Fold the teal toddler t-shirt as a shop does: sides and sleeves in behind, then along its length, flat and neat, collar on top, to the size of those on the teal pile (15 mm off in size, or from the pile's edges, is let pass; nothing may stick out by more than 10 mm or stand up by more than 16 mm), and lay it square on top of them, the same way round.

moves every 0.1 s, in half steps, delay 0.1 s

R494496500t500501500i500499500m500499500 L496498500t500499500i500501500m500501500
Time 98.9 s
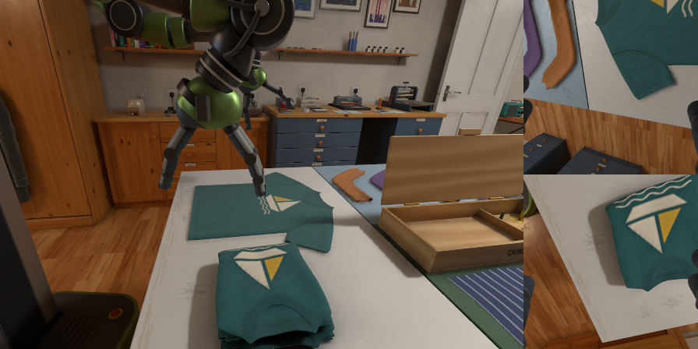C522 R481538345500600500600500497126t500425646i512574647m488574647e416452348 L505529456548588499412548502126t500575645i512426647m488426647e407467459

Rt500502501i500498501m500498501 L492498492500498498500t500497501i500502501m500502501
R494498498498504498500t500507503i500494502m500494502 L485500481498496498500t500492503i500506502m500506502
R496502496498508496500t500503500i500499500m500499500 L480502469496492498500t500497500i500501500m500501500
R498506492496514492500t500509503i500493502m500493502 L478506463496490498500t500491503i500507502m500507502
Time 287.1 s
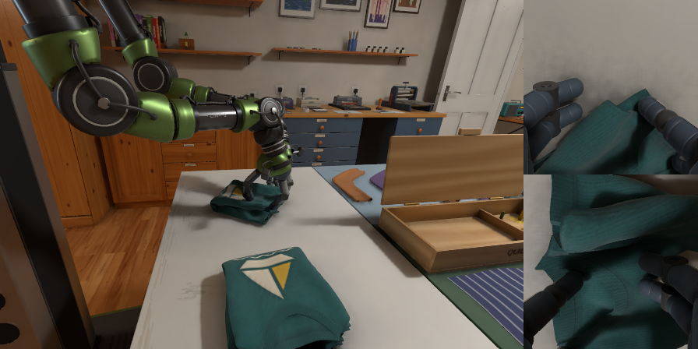C522 R500581412473596507407473523046t500468645i512531647m488531647e434510356 L515583436502600497541496409046t500532645i512469646m488469646e423504449

R496500492 L494500498502488500500
R494500492 L494500498500486500500t500501500
R493500490 L494502498500484500500
R493500488 L494502496500482500500
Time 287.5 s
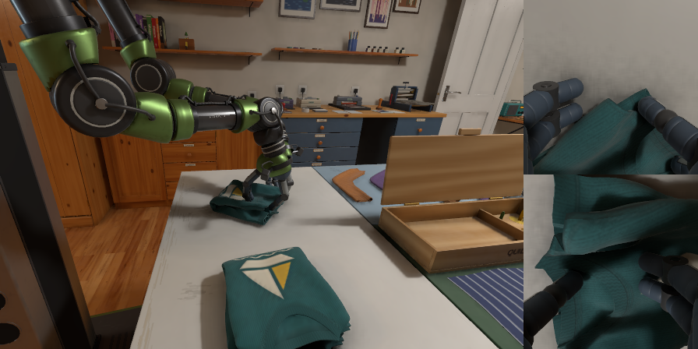C522 R500581411473596507407473523046t500468645i512531647m488531647e433510356 L514583436502600497546497411046t500532645i512469646m488469646e422504449

R493500488 L494500496500480500500
R491500488t500499501 L494500496500480500500
R493500488 L494500496500480500500
R493500488 L494500496502482500500
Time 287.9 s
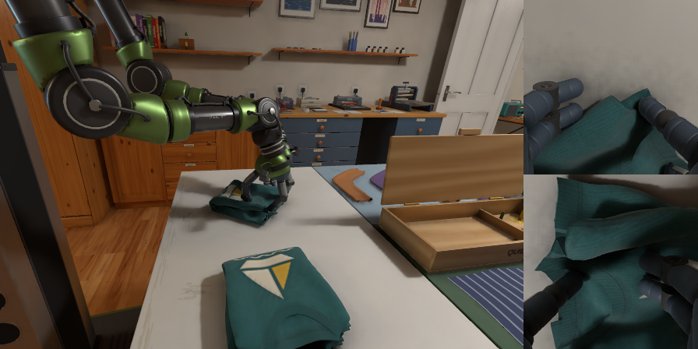C522 R499581409473596507407473523046t500468645i512531647m488531647e432510354 L513583435502600497556496417046t500532645i512469646m488469646e419506448

R493500488 L494500496502482500500
R493500488 L494500496502484500500t500500501
R493502490 L496500496500486500500
R494502492 L496500498500488500500
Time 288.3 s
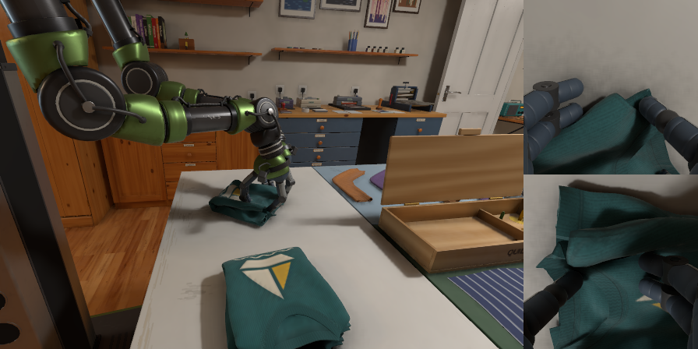C522 R498581408474596507407473523046t500468646i512531647m488531647e431511353 L513583435503600498564496423046t500533645i512469646m488469646e416507448

hold
Rt500499500 L498502500
hold
hold
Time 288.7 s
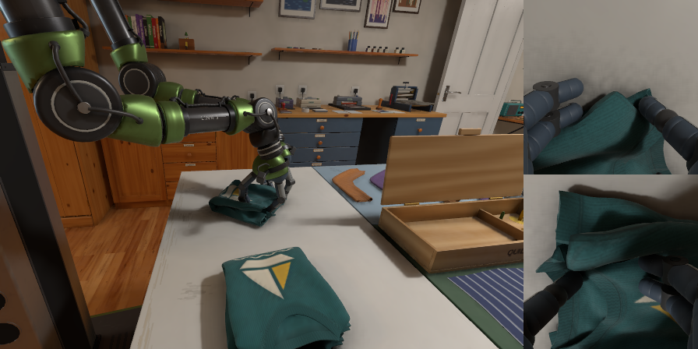C522 R498581407474596507406473523047t500467646i512531647m488531647e430511352 L512583434503600497568496427046t500533646i512469646m488469646e415507447

R498498498
R498494498 L498504500t500500499
R498488498
R500482500i500501500m500501500
R500476500498502498500
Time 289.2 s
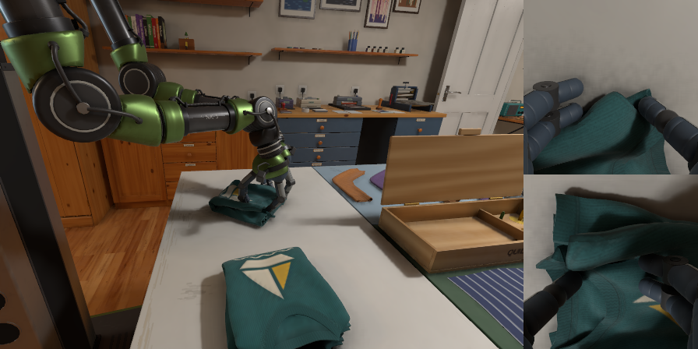C522 R498580407473596507407472523047t500467646i512531647m488531647e430511352 L512583434503600497568496427046t500532645i512469646m488469646e415507447

R498474500498502494500t500499500i500502500m500502500 L498500500i500499500m500499500
R494470498498502492500 L498490500500496502500t500501501
R490466495497502488500t500498500i500502500m500503500 L498478500502492502500t500503501i500497500m500498500
R486464493495504488500m500502500 L498466500502486502500
